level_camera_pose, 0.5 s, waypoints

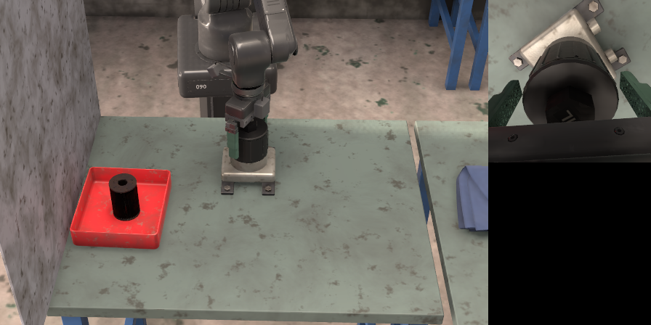R 1 1121 1382, 0 100 0, 52 0 85, 110. Camera 1221, 0 65 76, 100 1 0
R500780595500600500552500585110

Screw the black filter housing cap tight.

R500762596500600500553500585110
